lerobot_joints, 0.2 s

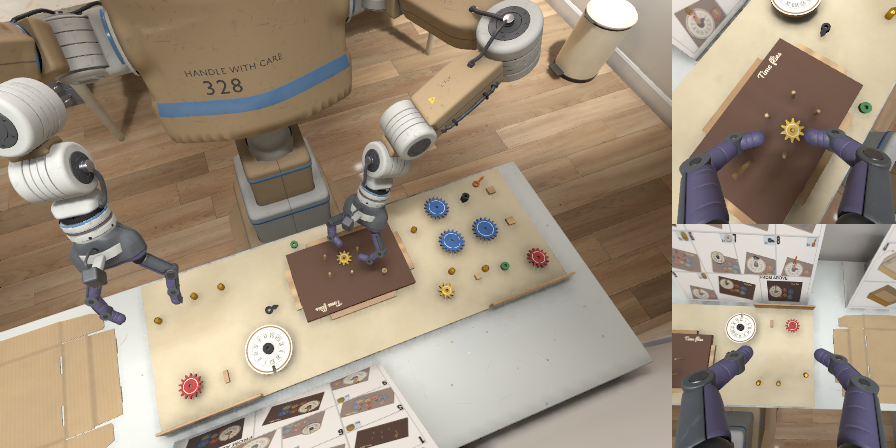R joints 137 40 -121 121 -66 0 -103, 457 -278 1069, 50 0 -87, 0 -100 0, 72, tips 0 -44 146, 0 44 147. L joints 101 24 -118 112 -38 -16 -153, 416 76 889, 30 -40 -87, -81 -59 0, 40, tips 0 29 130, 0 -27 131. Torso joints 498. Base. Camera 700 -41 1651, -42 13 -90, 34 94 -2
{"right_j1.pos": 137.0, "right_j2.pos": 40.0, "right_j3.pos": -121.2, "right_j4.pos": 121.0, "right_j5.pos": -65.8, "right_j6.pos": -0.3, "right_j7.pos": -102.5, "right_grip.pos": 57, "right_thumb_x.pos": 0.0, "right_thumb_y.pos": -44.5, "right_thumb_z.pos": 146.0, "right_index_x.pos": 0.0, "right_index_y.pos": 43.7, "right_index_z.pos": 146.7, "left_j1.pos": 100.9, "left_j2.pos": 24.4, "left_j3.pos": -118.5, "left_j4.pos": 112.2, "left_j5.pos": -37.9, "left_j6.pos": -16.3, "left_j7.pos": -152.5, "left_grip.pos": 32, "left_thumb_x.pos": 0.0, "left_thumb_y.pos": 29.1, "left_thumb_z.pos": 130.1, "left_index_x.pos": 0.0, "left_index_y.pos": -27.4, "left_index_z.pos": 130.8, "t1.pos": 498.0, "forward.pos": 0.0, "left.pos": 0.0, "turn_left.pos": 0.0}

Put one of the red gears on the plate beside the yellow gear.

{"right_j1.pos": 137.0, "right_j2.pos": 40.0, "right_j3.pos": -121.2, "right_j4.pos": 121.0, "right_j5.pos": -65.8, "right_j6.pos": -0.3, "right_j7.pos": -102.5, "right_grip.pos": 57, "right_thumb_x.pos": 0.0, "right_thumb_y.pos": -44.7, "right_thumb_z.pos": 146.0, "right_index_x.pos": 0.0, "right_index_y.pos": 44.1, "right_index_z.pos": 146.7, "left_j1.pos": 105.8, "left_j2.pos": 28.5, "left_j3.pos": -117.6, "left_j4.pos": 114.4, "left_j5.pos": -43.9, "left_j6.pos": -14.1, "left_j7.pos": -144.0, "left_grip.pos": 38, "left_thumb_x.pos": 0.0, "left_thumb_y.pos": 32.5, "left_thumb_z.pos": 130.6, "left_index_x.pos": 0.0, "left_index_y.pos": -32.3, "left_index_z.pos": 131.8, "t1.pos": 498.0, "forward.pos": 0.2, "left.pos": 0.2, "turn_left.pos": 0.0}
